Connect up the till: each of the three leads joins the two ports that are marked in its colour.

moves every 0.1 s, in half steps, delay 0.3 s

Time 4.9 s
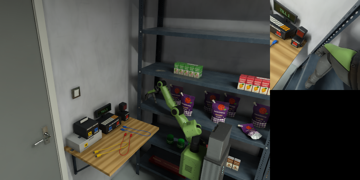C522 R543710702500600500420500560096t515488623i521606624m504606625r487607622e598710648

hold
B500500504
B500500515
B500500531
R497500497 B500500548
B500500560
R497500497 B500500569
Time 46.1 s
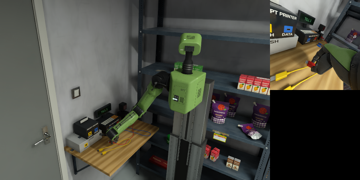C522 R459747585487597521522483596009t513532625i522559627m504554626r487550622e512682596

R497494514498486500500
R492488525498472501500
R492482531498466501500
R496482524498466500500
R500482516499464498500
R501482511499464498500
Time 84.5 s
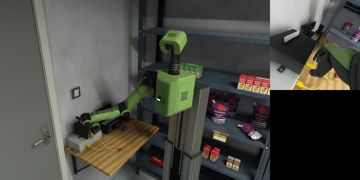C522 R420725587481598511551500586035t515522624i521572625m504572625r487572622e485672585

R527474482496488517500
hold
hold
hold
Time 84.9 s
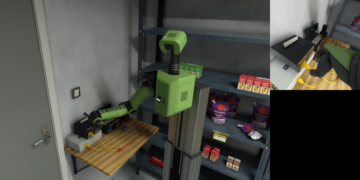C522 R426717584461592507538509592035t515522624i521572625m504572625r487572622e496674596

hold
R531508518505490495500
R557518535511478490500
R571528545512472486500
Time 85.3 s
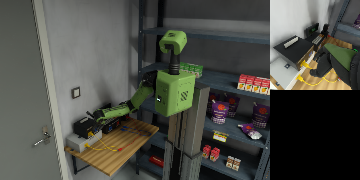C522 R427716583458590505536511593035t515522624i521572625m504572625r487572622e498674597

R565534545510472486500
R553548544508472484500
R541562541507474481500
R529574540503474480500
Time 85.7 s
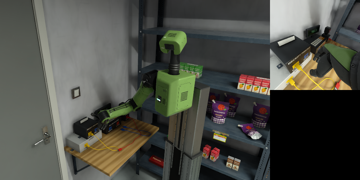C522 R436719588462592506525504597035t515522624i521572625m504572625r487572622e505672605

R521576538501476482500
R512550526501484488500
R506520510
hold
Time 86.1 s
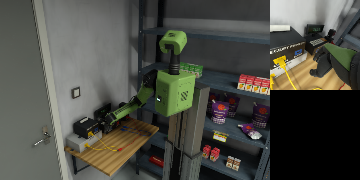C522 R445731597473596504506498600035t515522624i521572625m504572625r487572622e514669613

hold
hold
hold
R500498498
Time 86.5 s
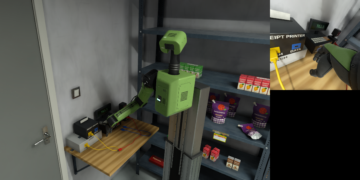C522 R447738600478598502499498600035t515522624i521572625m504572625r487572622e516669614

R499498498500500500500
hold
hold
hold
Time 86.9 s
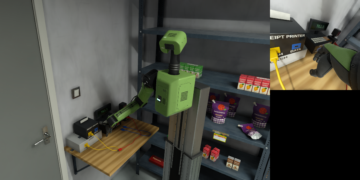C522 R447738600478598502499498600035t515522624i521572625m504572625r487572622e516669614

B500500499
B503500492
B507500478
R500500500 B513500460
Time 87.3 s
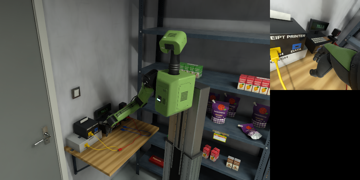C522 R447738600478598502499498600035t515522624i521572625m504572625r487572622e515669613

R500502500 B517499445
B521499435
B523499429
R502500500 B524498427
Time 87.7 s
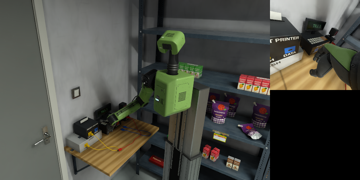C522 R449738607478597504506497600035t515522624i521572625m504572625r487572622e518669615

B523498427
B521499435
B518499446
B513499458
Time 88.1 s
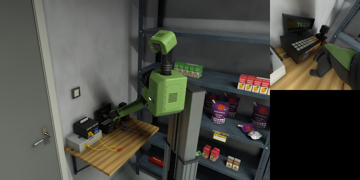C522 R459738626480598508527497596035t515522624i521572625m504572625r487572622e527669619

R498498500 B508500473
hold
hold
hold
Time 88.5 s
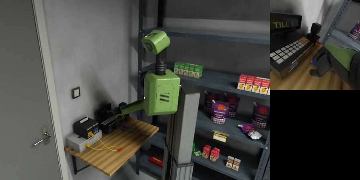C522 R467738637481598511540498591035t515522624i521572625m504572625r487572622e535669621

hold
R498500500
hold
hold
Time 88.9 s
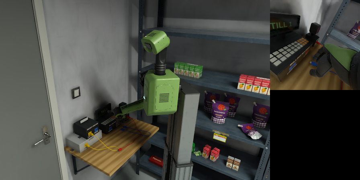C522 R467738638481598511541498591035t515522624i521572625m504572625r487572622e535669621

hold
R528512513501488494500
R555526528501478486500
R573534537501472482500
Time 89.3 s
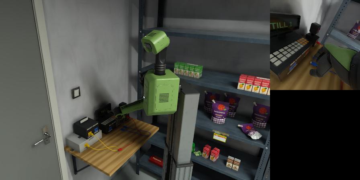C522 R467738638481598511541498591035t515522624i521572625m504572625r487572622e535669621

R571534536500472484500
R562532532498476485500
R547528526499482487500
R528518513498490493500
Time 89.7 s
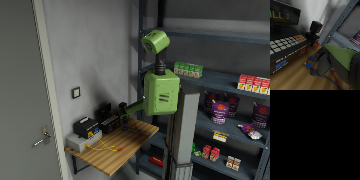C522 R478743643489599509527494596035t515522624i521572625m504572625r487572622e541665624

hold
hold
R498498500500500500500
R496502501
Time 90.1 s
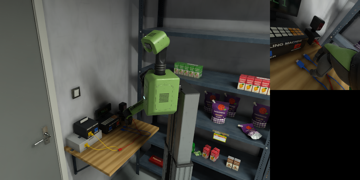C522 R487748648495600507515494599035t515522624i521572625m504572625r487572622e547661627

R479512503
R461526507497502497500
R457540508495502497500
R463546507494502499500
R478538505494502499500
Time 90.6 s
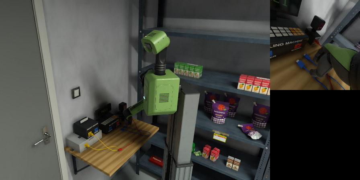C522 R485749648495600507515494599035t515522624i521572625m504572625r487572622e546662626

R489526501t500504500i500497500m500496500r500496500
R498516501498500500500t500505500i500496500m500495500r500495500
R500510502r500495500
Rt500504500i500496500m500495500r500495500
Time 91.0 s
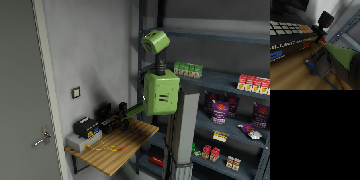C522 R478757649496600503517498599035t515522624i521572625m504572625r487572622e538669620

R501504502500500500500i500496500m500495500r500495500
Rt500503500r500495500
Rt501503500i500496500m500495500r500495500
Rt501503500i500496500m500495500r500495500
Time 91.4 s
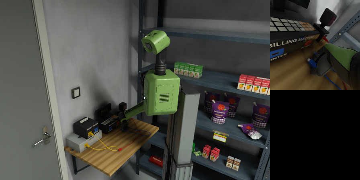C522 R477759649496600502516499599026t515526624i521567625m504567625r487567622e537670619

Rt501504500i500496500r500495500
Ri500496500m500496500r500495500
Rt501504500i500496500m500496500r500494500
R504498509t501500500i500501500m500495500r500494500
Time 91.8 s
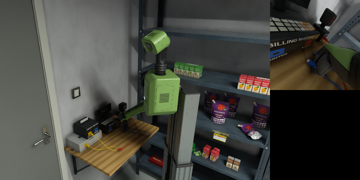C522 R477759649496600502516499599019t514528624i521563625m504561625r487560622e537670619

R504490507502500499500t501504499i500498499m500499500r500499500
R502476507504500499500t501514497i500493498m500499499
R501460504506500501500t501521493i500489496m500497497
R500442498510500502500t501516495i500492497
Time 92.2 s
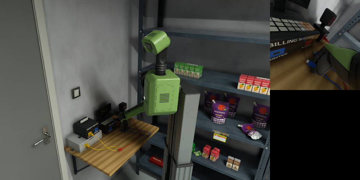C522 R477759648496600502516499599015t515528624i521560626m504557625r487553622e537670619

R501432496510498502500t502515496i499490497m501495499r500498500
R500452498508498502500t503515496i499489497m501495499
R500482500t503517494i499487496m501495498
Rt503516495m500495498r500498499
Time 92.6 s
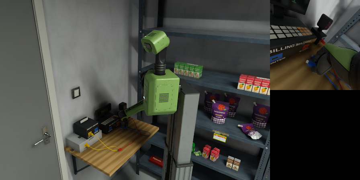C522 R478752649496600506516495599011t514533623i522561625m503557624r487555622e539667623

Rt502515495i499488496
hold
hold
R502500500
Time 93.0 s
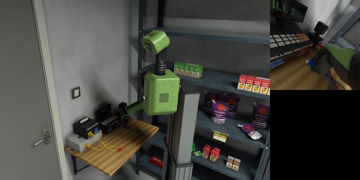C522 R478746649495599509515492598010t514533624i521560626m504556625r487553622e541663626

hold
hold
R500500500
hold
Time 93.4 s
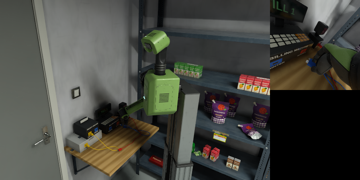C522 R478746649495599509515492598010t514533624i521560626m504556625r487553622e541664626

hold
R502484476502510500500
R503468453502522500500
R504460441502528500500t503517495i499487496m501495498
R504462441502528500500t503519494i499486496m501494498
R504464441502528500500t503521493i499485495m501493497r500498500
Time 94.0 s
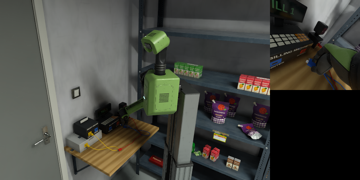C522 R478745648495599510518491598010t514533624i521560626m504556625r487553622e541664626

R503468445500526500500t503523492i499484494
R502480466500518500500i499483494m500492497r501497500
hold
R500500498
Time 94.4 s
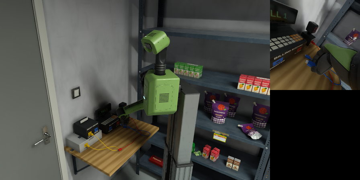C522 R479738638496599512534490593010t514533624i521560626m504556625r487553622e540668622

hold
Rt504524491m501492496r500498499
R498502500
R498512500e500512500
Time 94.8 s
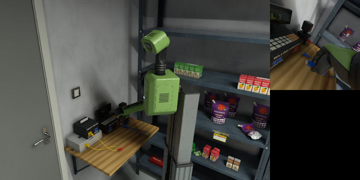C522 R480735632497599513544490589010t514533624i523559626m504555626r488551622e539670619

R500530500e502528500
R500544498e502542500
R500546498e502546500
R500536498e500540502
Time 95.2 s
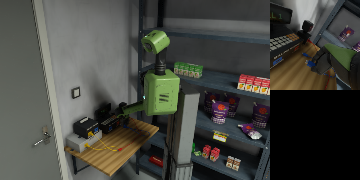C522 R479736632497599512544490589010t514533624i523559626m504555626r487550622e539671619

R500520500e500522502
hold
R500498500
hold
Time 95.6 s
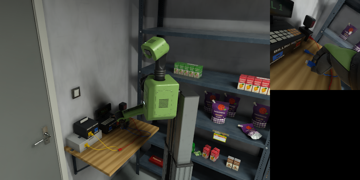C522 R480744632497599512544490589010t514533624i523559626m504555626r487550622e539679619

hold
R505500470497508503500
R512498443493518504500
R514502436491520502500
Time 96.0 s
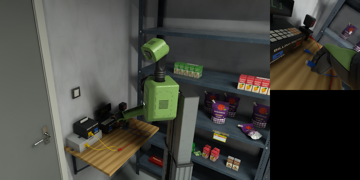C522 R480745632497599512544490589010t514533624i523559626m504555626r487550622e539680619

R511506449492516500500
R505508470496510499500
R500504490498504500500
hold
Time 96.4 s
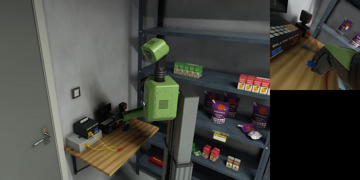C522 R481745623496600509552494585010t514533624i523559626m504555626r487550622e540684614

hold
R471510517500502498500
R444518535503504497500
R426520547503506495500
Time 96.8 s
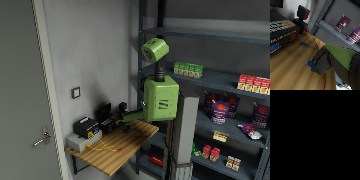C522 R482746620497600507556496583010t514533624i523559626m504555626r487550622e540685612

R424518549501506494500
R426512549501506496500
R430506548501508496500
R445502540
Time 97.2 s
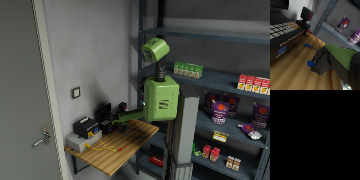C522 R475748624499600508557494582010t514533624i523559626m504555626r487550622e530687611

R462500528498502500500
R479498517
R487498511
R492498506
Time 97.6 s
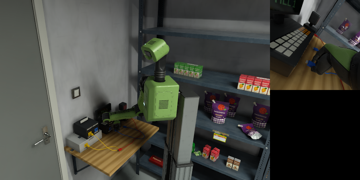C522 R459751635503600508561492579010t514533624i523559626m504555626r487550622e514687610

R491498504
R491498504
R493500504
hold
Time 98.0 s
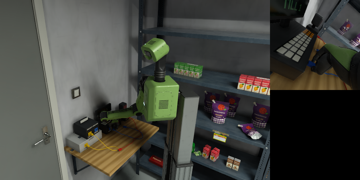C522 R455751638503600508561492579010t514533624i523559626m504555626r487550622e510686610

R495498503
hold
hold
R491498502
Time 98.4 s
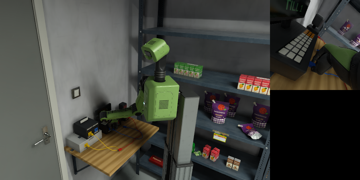C522 R455751638503600507561492579010t514533624i523559626m504555626r487551622e509686610

R487498503
R487498503
R487498503500500502500
hold
